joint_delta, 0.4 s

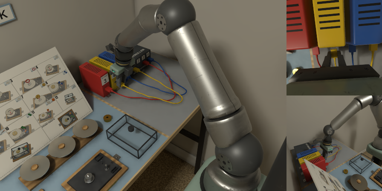R joints 16 37 -2 92 9 38 -24, 631 -168 52, 23 0 -97, 1 -100 0, 20. Torso joints 437. Base. Camera -43 452 725, 51 -58 -64, -78 -63 -5

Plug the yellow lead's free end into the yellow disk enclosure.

R496522498460498521508480
